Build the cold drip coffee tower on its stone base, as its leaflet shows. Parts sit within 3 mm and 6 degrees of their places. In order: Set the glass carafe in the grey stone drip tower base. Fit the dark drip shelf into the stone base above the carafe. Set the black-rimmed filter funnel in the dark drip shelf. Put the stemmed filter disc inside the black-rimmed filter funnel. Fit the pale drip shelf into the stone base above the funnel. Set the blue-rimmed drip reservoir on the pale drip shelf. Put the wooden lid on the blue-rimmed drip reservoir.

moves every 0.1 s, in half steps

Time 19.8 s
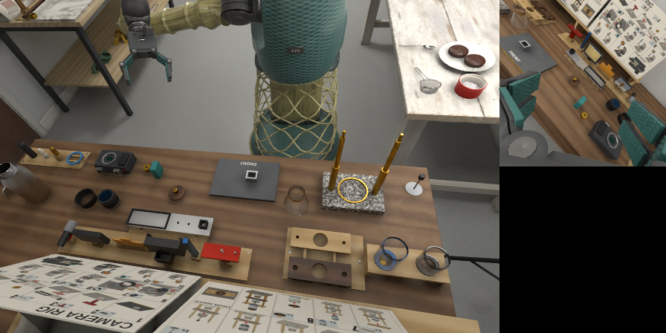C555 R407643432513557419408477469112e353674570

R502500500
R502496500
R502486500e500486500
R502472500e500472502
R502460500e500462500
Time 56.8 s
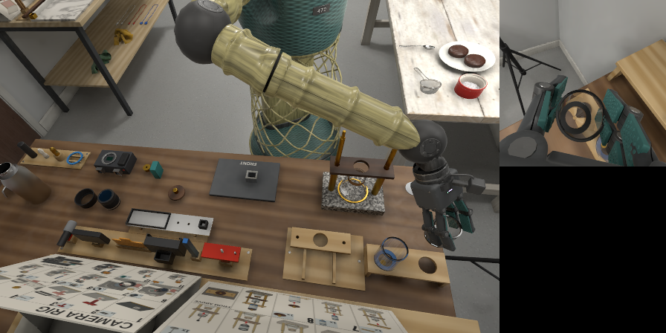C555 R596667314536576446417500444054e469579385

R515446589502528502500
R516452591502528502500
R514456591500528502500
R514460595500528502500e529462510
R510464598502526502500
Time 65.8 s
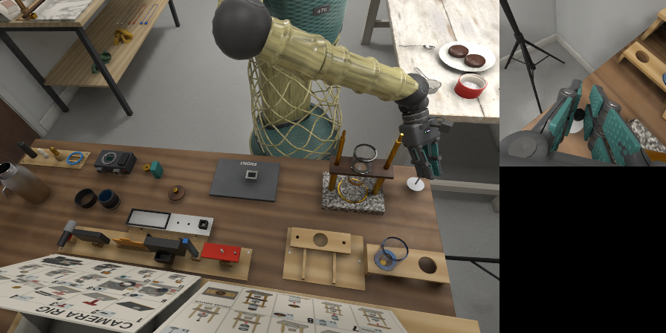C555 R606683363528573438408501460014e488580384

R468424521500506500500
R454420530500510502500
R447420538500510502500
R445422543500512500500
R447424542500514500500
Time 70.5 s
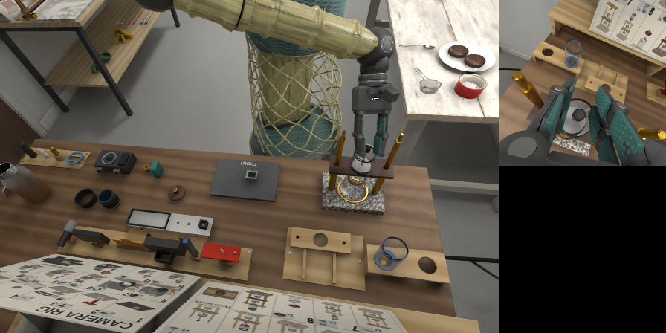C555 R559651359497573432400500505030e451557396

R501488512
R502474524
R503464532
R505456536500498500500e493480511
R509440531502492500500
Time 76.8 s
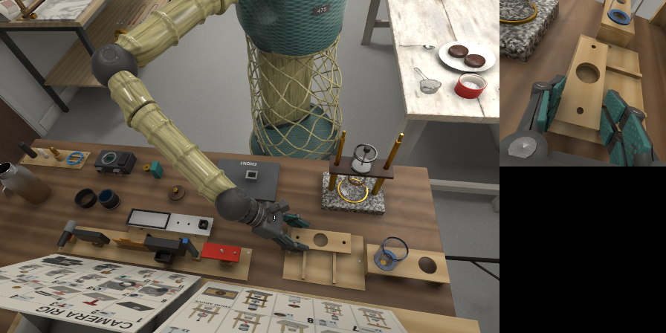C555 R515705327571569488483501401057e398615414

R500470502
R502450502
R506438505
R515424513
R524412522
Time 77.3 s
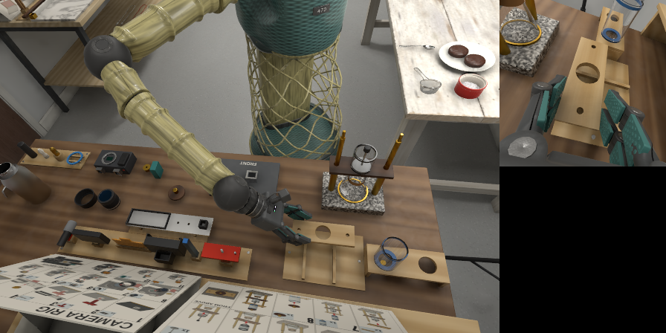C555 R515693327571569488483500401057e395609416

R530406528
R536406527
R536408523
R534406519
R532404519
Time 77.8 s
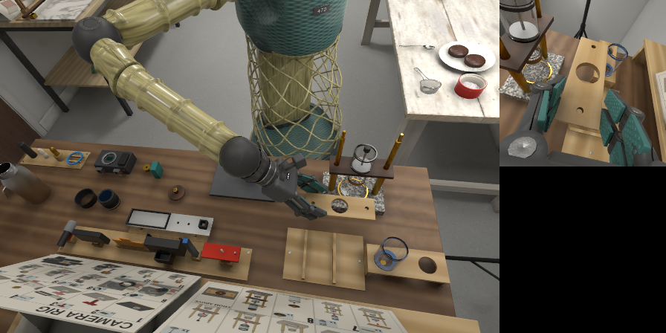C555 R525665334571569488482500402057e394597418

R530404520
R532404521
R534406523
R537410529
R539414535
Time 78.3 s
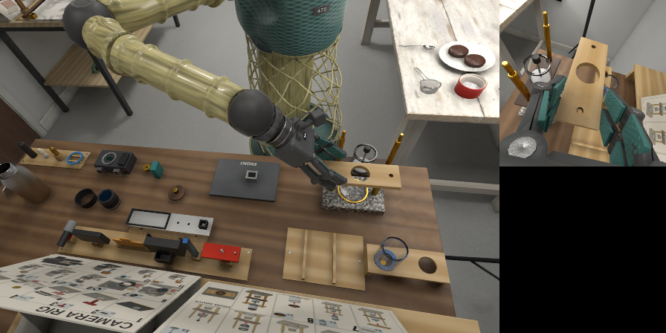C555 R533639340571569488482500402057e395587418

R546422546
R551436556
R555456564
R556476566
R545496558
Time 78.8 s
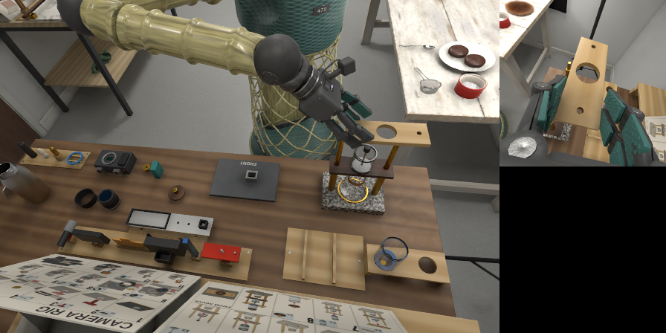C555 R547624355571569487482500402057e398577418

R536510547
R523516530
R511514517
R505508508
R502502502
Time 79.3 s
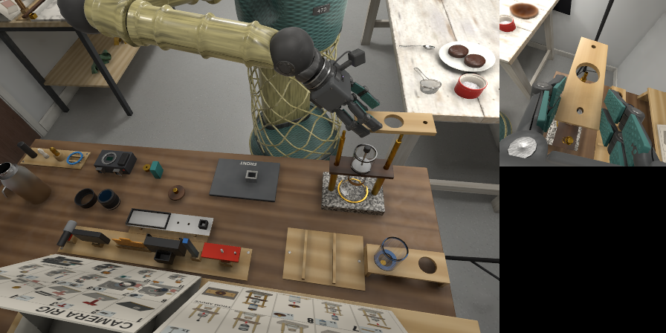C555 R553627363571569488483501402057e400576417

hold
hold
R490500503
R478500504
R466506505498500500500
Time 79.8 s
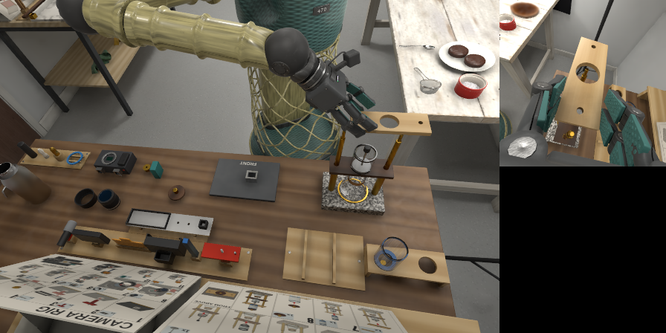C555 R549627363571569487483500402057e398577418

R462512505
R472520504
R484528503
R494526500
R500518500
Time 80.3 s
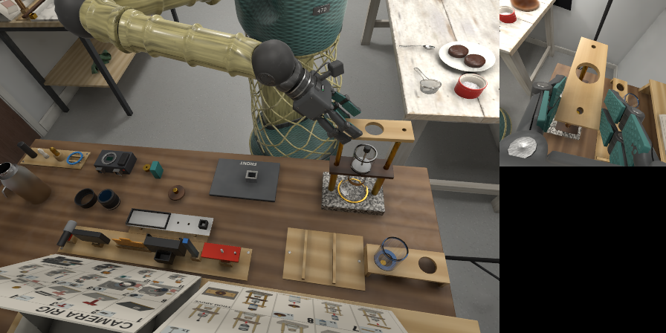C555 R544634364571569487483500402057e393581422

R502514502
R502512502
hold
hold
hold
R500506500
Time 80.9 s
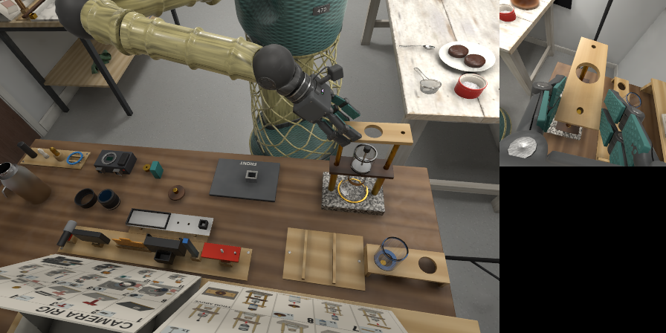C555 R544636364571569487483500402057e393582421

R500512500
R502516500
R502516500
R502516500
R500514500
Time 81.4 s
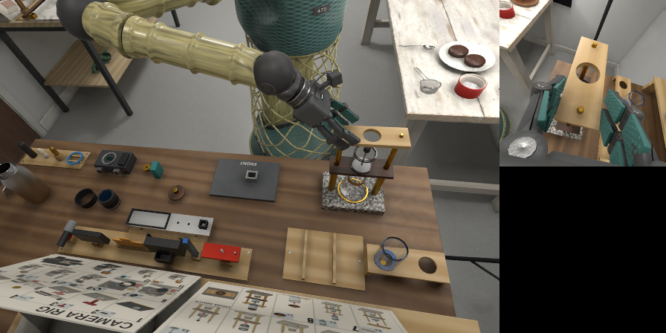C555 R544640364571569487483500402057e393583421

hold
hold
R502502500500500502512
hold
hold
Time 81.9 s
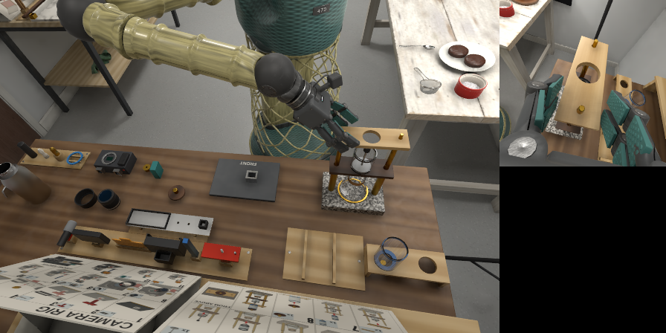C555 R544641364571570487483500402069e394583420

hold
hold
hold
R490490503
R478478504
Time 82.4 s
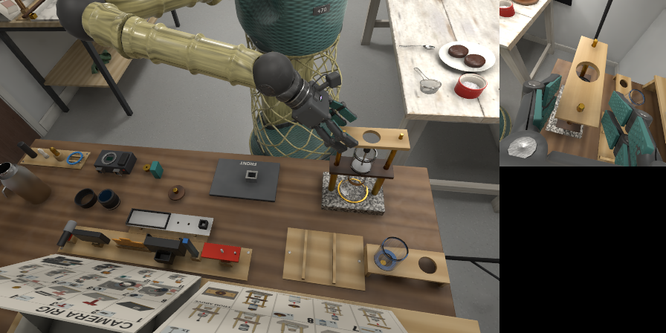C555 R542639364571570487483500402069e393583421

R470468504
R468464501500502500500
R470462472500504500500
R477464444500508500500
R489476417502514500500
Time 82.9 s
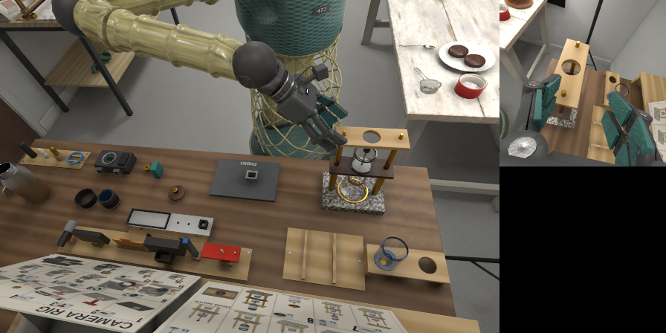C555 R535630356570569484478500403069e389583426

R502490404502518500503
R518512404500522502500
R533534409498524502500e554490451
R546552420498524500500e560490449
R551562432500524500500
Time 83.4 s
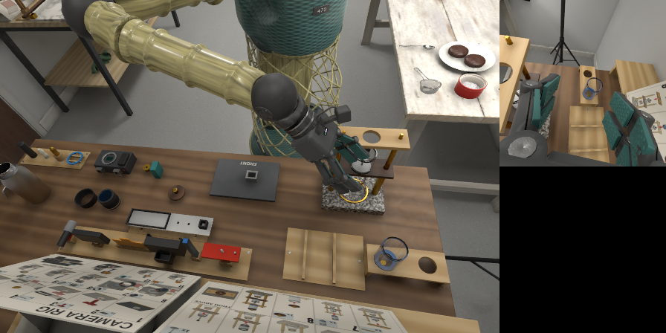C555 R540636333566570472461501408073e401579415

R555568441500522500500
R560572449498520500503
R560572453498518502500
R558572453500516502500
R556572453500512500500
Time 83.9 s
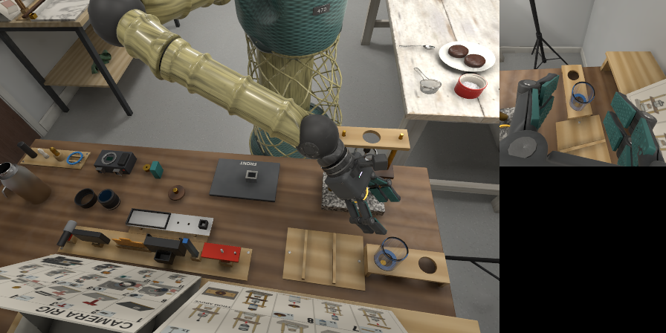C555 R557657317559571461444501417075e423576401

R551568456500508500500
R541560462498506500500
R532550471498504500500
R521536482e529524484
R511524491
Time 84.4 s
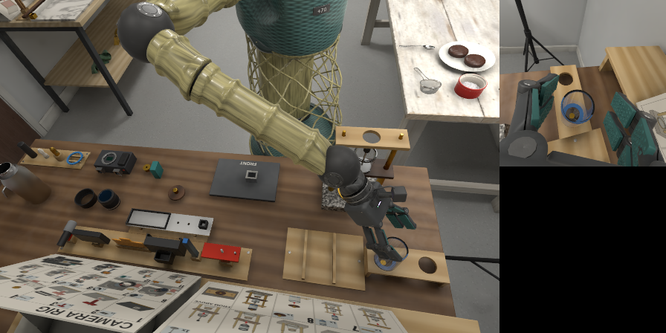C555 R566670309558571459442500419076e438582392

R506512498
hold
hold
hold
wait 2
R500500500
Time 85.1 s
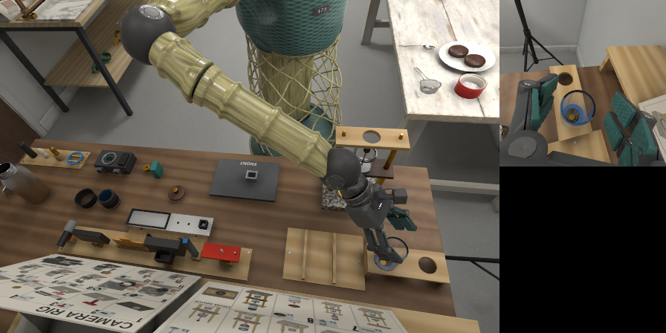C555 R566671308558570459442500419076e439583392

R498500500
hold
hold
hold
R506510500
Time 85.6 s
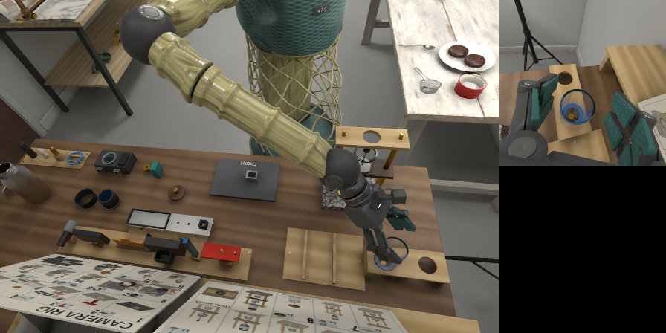C555 R566672308558570459442500419075e438583392

R512524495
R517538491
R519546488500500502500
R515548493
R508540495
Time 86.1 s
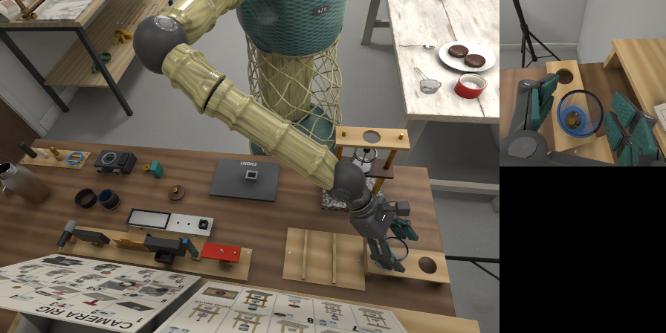C555 R570682306557571459442500419076e445588389

R502530500
R502518500
R502508500
hold
R500500500
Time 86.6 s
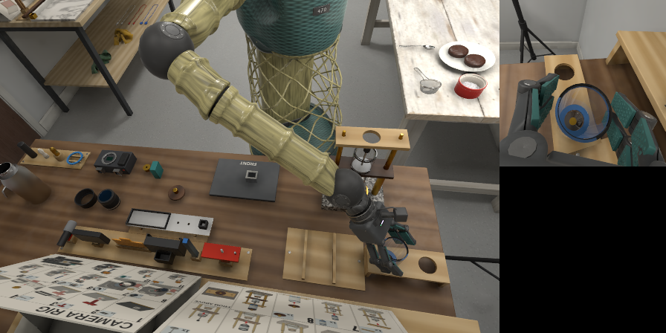C555 R570687306557571459442500419076e446591388

R500500500500500500460
R500500500500500500460
R500498502500500500460
R500498502500500500460
R500498500500500500490
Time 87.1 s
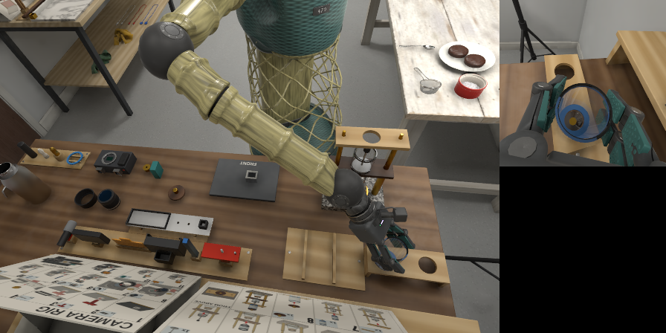C555 R570687306557571459442500419057e446591388

R500498500500500500490
R500498502500500500490
hold
hold
R502500500
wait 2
R500484502
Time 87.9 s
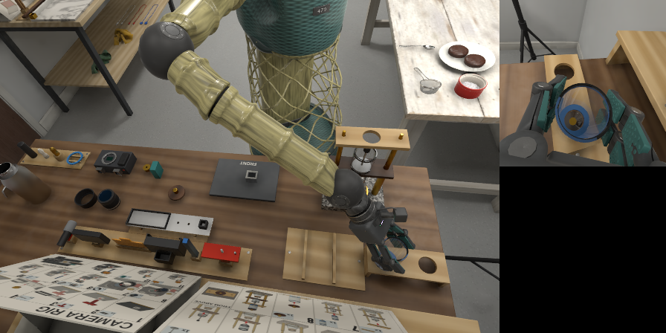C555 R570687306557571459442500419057e446591388

R500466502
R500450500
R502440502
R501426512500502500500
R500412520500506500500
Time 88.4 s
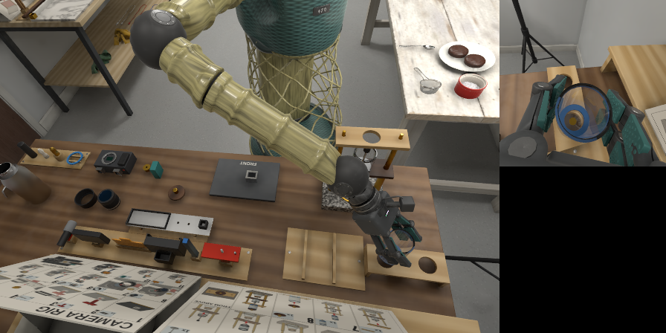C555 R570675306557571459442500419057e443583390

R496402524500512500500
R494398527502518500500e480442522
R492394525502522502500
R490394521500524502500
R488394521500528500500
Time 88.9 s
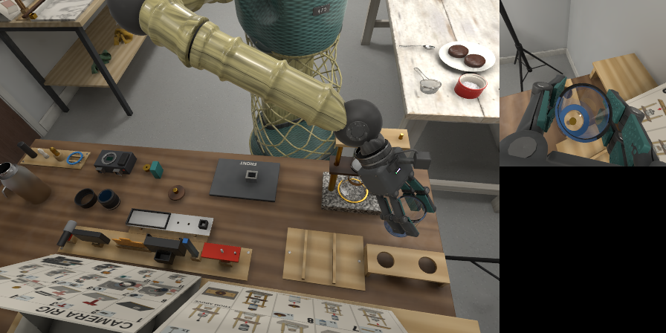C555 R568645313549571449428500431057e438566397

R488396529500530500500
R485402541500534502500
R485412557500536502500e494444529
R486428573500536500500
R485442586502534500500
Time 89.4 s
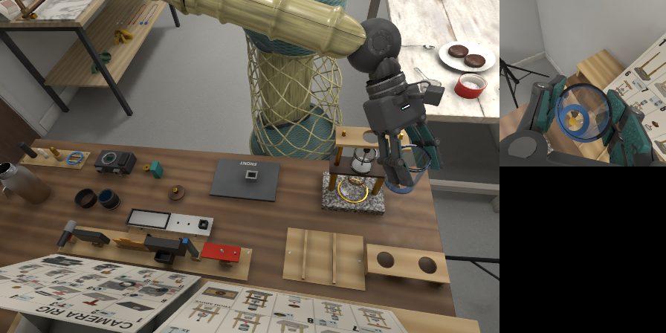C555 R564620326531570436410501457057e436550405

R488458595502532502500
R490474597502528502500
R493490585500522502500
R493502567500518502500
R496510545502512502500
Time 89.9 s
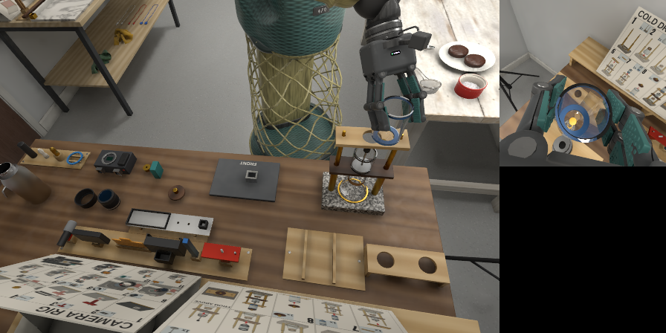C555 R560613349515570430402500479057e437539410

R498512526502506500500
R501508514
hold
hold
hold
hold
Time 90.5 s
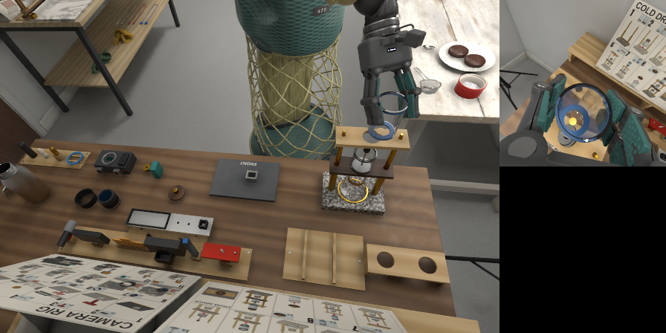C555 R560615353513571431402501482057e438539410

R497502516500502502500
R494508531
R496522530
R498536522e499516488
R499538510
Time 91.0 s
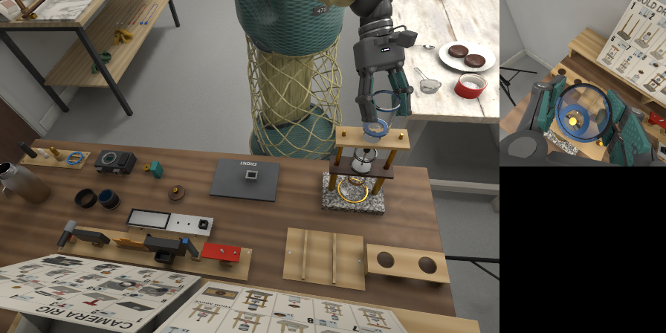C555 R559620359512571430402500483057e438540410

R500530502
R500522502
R500520502
R500520500
R500516500
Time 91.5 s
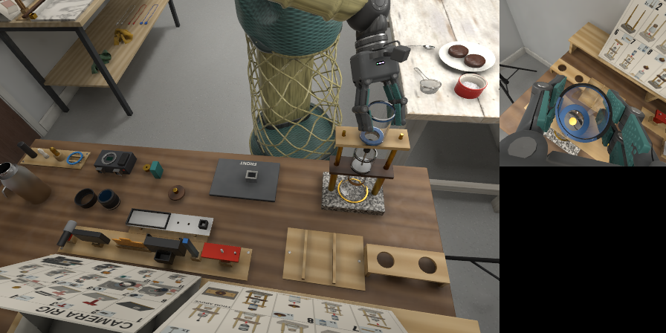C555 R559627359512571431401500483057e439543407

R502508502
hold
hold
hold
R500506500502500500515
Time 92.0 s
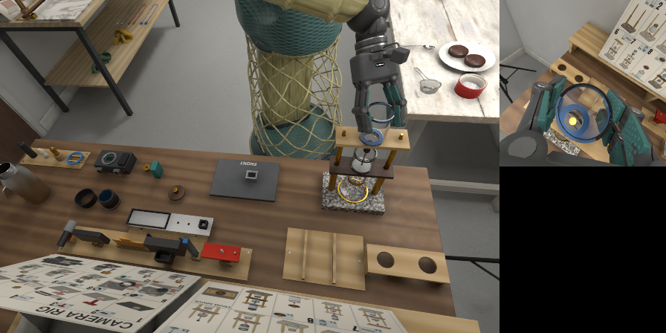C555 R559627359512571430401500483057e440543407

hold
hold
hold
hold
hold
hold
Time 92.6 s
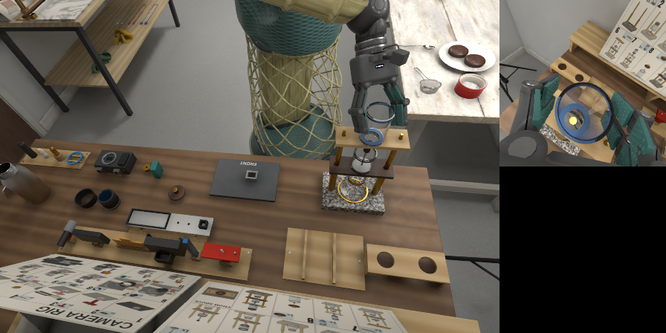C555 R559628359512571431402500483072e439543407

R499488512
R498476524
R495466535
R489460541
R470460547500504500500
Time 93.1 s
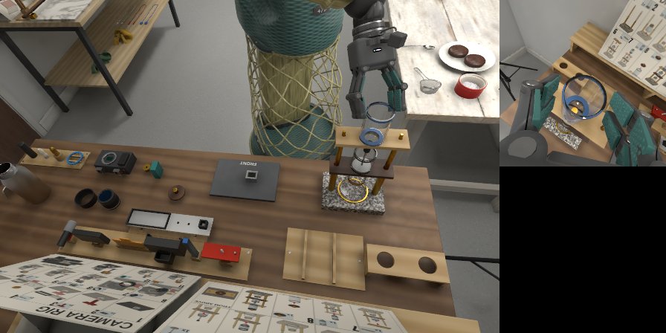C555 R558623364512571431401500483072e437539411

R446466549502510500500
R421484541502518500500
R404506530504526502500
R399528516504532502500
R398540506504536502495
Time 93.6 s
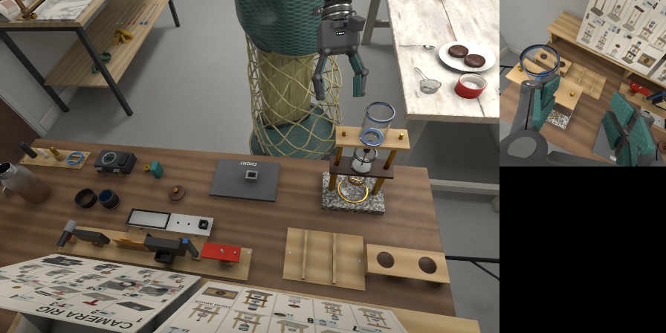C555 R536620375499572431400501501072e422539419

R402550498504540502500e458534503
R405556494504540500493
R407560492504538500500
R407560492504538502497
R409560491504536502500
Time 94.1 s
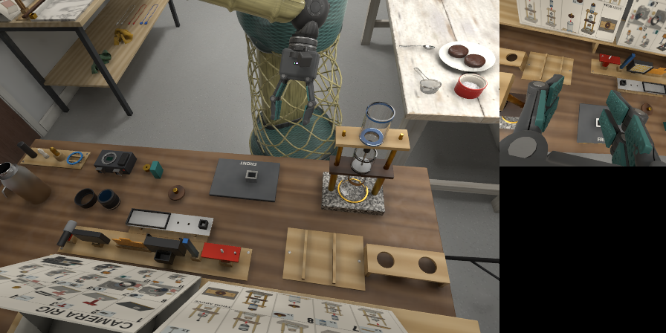C555 R509634374477575438407501536062e410549421

R411562491502536500497
R409562491502534500500
R407560494502532500500
R407558496502530500500
R407558498500530502496
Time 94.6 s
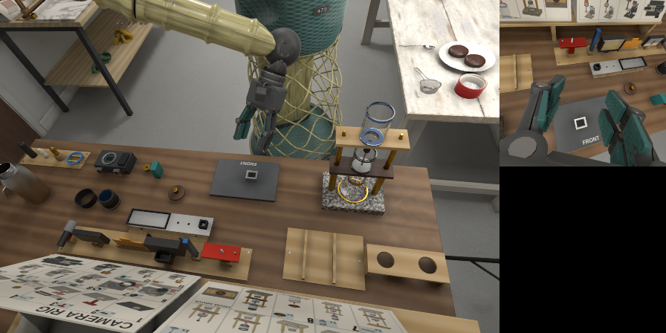C555 R484651372460576449422501563059e397562425

R409558497500528502500
R409556497500526500500
R406554500500524500500
R406552502500522500500
R408552504500520500500e446564549
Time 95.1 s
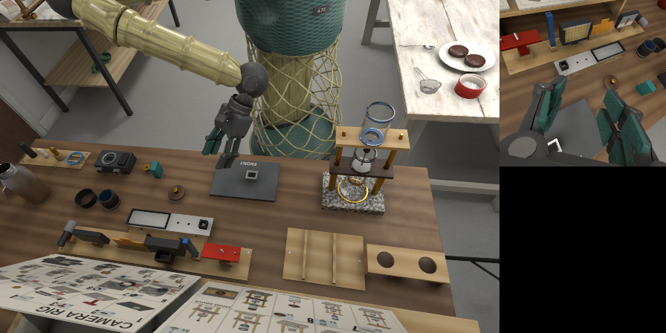C555 R458666371449577461439501579055e383577435

R406552504500520500500e448568552
R406552504500518502500e448566556
R408552504500516502500e451564560
R412552503500514500500
R416550503500512500500
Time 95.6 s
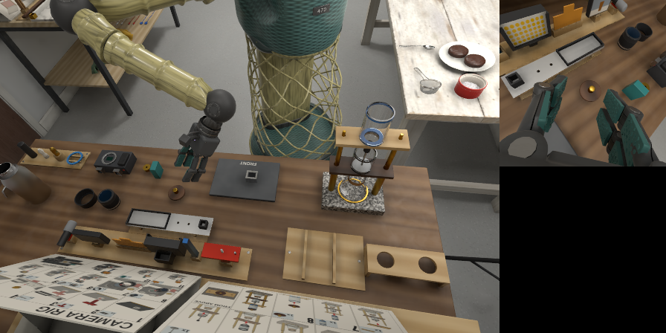C555 R434680372444577469452500588055e369595451

R432546504500510502500
R450542502498506502500
R470530498
R482520499500502500500
R494510500
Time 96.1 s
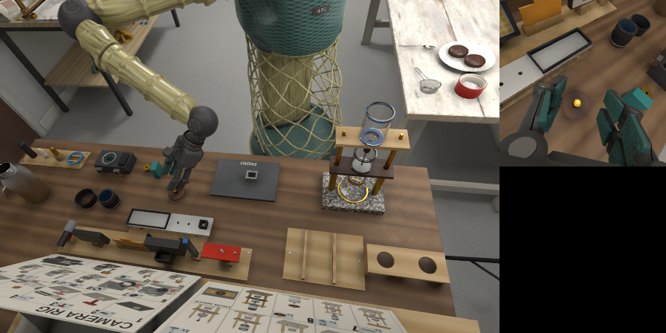C555 R419691372442577473458500591055e364604459

hold
hold
hold
hold
R502498500
R504496498
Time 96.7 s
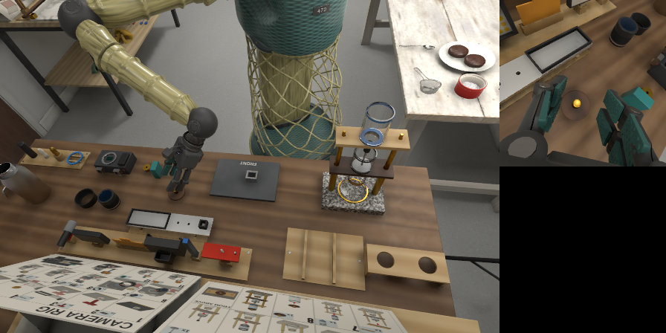C555 R418692372442577473458500591055e364604459

hold
hold
hold
R494508499
R488518495
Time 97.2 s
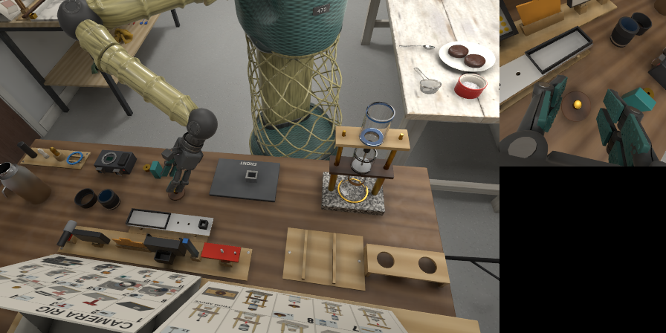C555 R418693372442577473458500591055e365604459

R481526492
R477532488
R483534491
R492532497
R498524500
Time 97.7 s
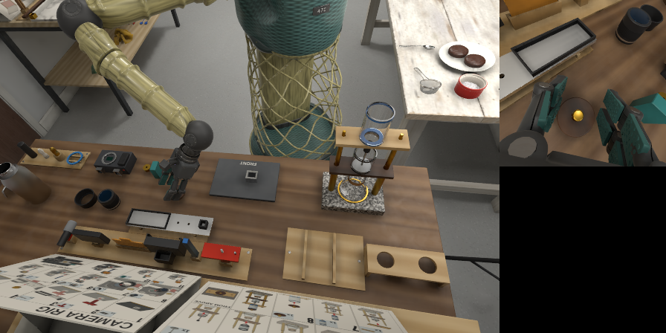C555 R413702370442577473458500591055e366603456

R500518502
hold
R500506502
R500504502500500500490
R500504502500500502490
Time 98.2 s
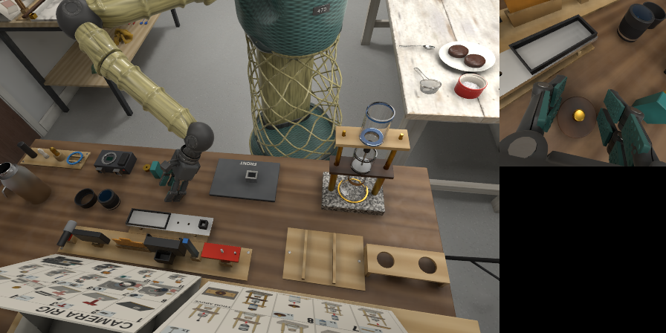C555 R413703370442576473458501591055e366602455

R500504502502500500490
R500506502502500500490
R500508502500500500490
R498510502500500500490
R496510502502500500490
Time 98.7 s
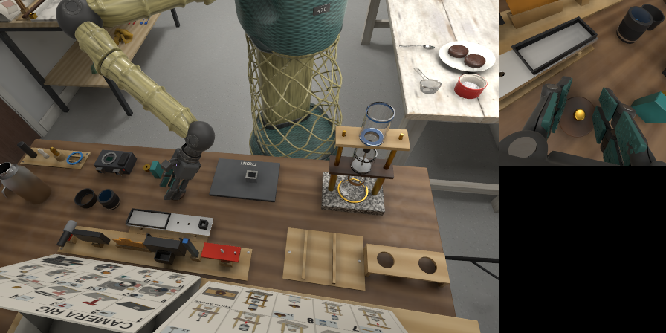C555 R414702370441576472458500591040e367602455

R496512502502502500490
R496512502502502500462
R496512502
hold
hold
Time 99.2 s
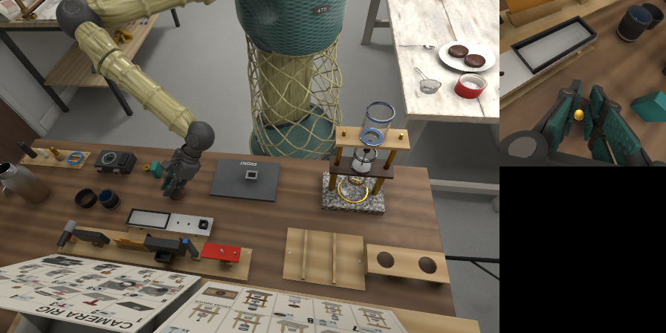C555 R414702370441576473458500591014e367601455

R496496500
R498480500500500500500
R518458497500496500500
R542444495500492500500
R566436493500486502500
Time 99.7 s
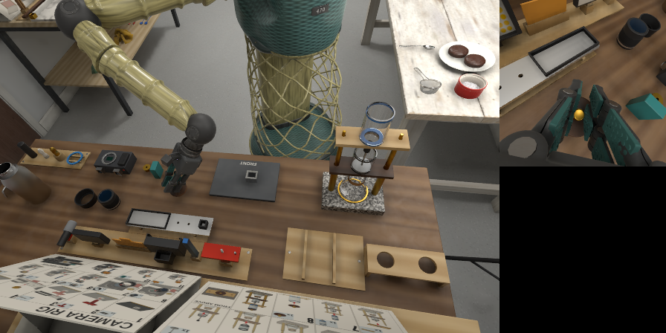C555 R419694369443577471455500589014e366602456

R584432491500484502500
R590430493500482500500
R588430493500482500500
R584432495500480500500
R582432495500480500500
